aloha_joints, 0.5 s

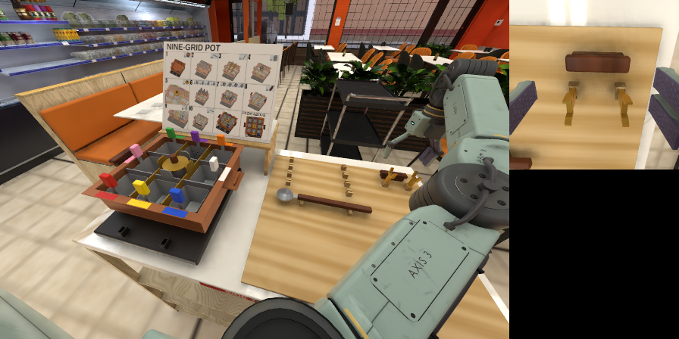R joints 42 107 -83 35 -85 108 -13, 838 -271 1002, -1 1 -100, 13 -99 -1, 105. Torso joints 605. Base. Camera 235 31 1343, 71 27 -65, 36 -93 0
[0.737, 1.872, -1.448, 0.603, -1.482, 1.892, -0.227, 0.87, 0.605, 0.000, 0.000, 0.000]

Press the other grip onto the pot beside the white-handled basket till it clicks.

[0.762, 1.841, -1.455, 0.658, -1.489, 1.850, -0.191, 0.87, 0.605, 0.000, 0.000, 0.000]
